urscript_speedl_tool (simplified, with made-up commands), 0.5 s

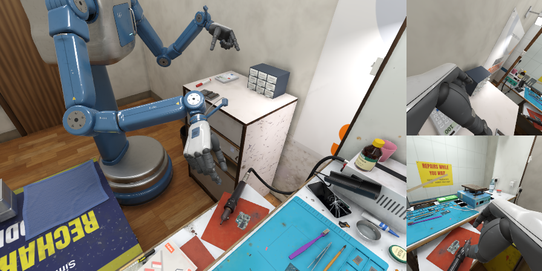R 60 549 497, 47 81 -35, -33 -21 -92, 35, tips 21 27 177, 21 106 178, 9 61 106, -14 57 94, -31 56 85. L 133 344 1308, 4 57 -82, -100 -4 -8, 97, tips 21 16 175, 22 -143 178, 9 -62 106, -14 -57 93, -30 -56 85. Camera 729, 0 61 79, 100 0 0

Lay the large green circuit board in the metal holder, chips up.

right: speedl(in_tool([0.019, 0.022, 0.217, 0.12, -0.42, 0.43]), a=5)
right: rq_move(190)
right: set_thumb([0.000, 0.000, 0.000])
right: set_index([0.000, 0.000, 0.000])
right: set_middle([0.000, 0.000, 0.000])
right: set_ring([0.000, 0.000, 0.000])
right: set_little([0.000, 0.000, 0.000])
left: speedl(in_tool([0.000, 0.000, 0.000, 0.00, 0.00, 0.00]), a=5)
left: rq_move(74)
left: set_thumb([0.000, 0.000, 0.000])
left: set_index([0.000, 0.000, 0.000])
left: set_middle([0.000, 0.000, 0.000])
left: set_ring([0.000, 0.000, 0.000])
left: set_little([0.000, 0.000, 0.000])
